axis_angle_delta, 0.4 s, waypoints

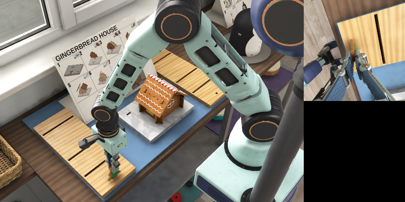R 361 251 97, -1 1 -100, 100 -1 -1, 6. Base. Camera -178 627 1052, 49 -51 -71, -72 -70 0

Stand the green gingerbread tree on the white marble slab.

position: 1.2 -1.3 3.1; rotation: 0.03 0.02 1.00 11.1; gripper: 0.0
base: 0.0 0.0 0.0
